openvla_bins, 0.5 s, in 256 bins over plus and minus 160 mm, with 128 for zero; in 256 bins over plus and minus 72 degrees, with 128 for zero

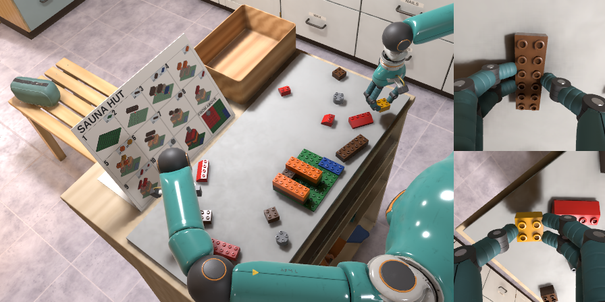R 447 -141 1317, 12 59 80, -94 33 -10, 26, tips 0 -21 145, 12 21 146, -12 21 146. L -90 167 1212, 12 60 79, 7 -80 59, 25, tips 0 21 145, 12 -21 146, -12 -21 146. Base. Camera 1951, -13 -59 -80

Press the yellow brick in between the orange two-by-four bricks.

40 176 89 128 149 159 21 128 128 128 128 128 128 128 127 128 128 128 128 128 128 128 22 128 128 128 128 128 128 128 128 128 128 128 128
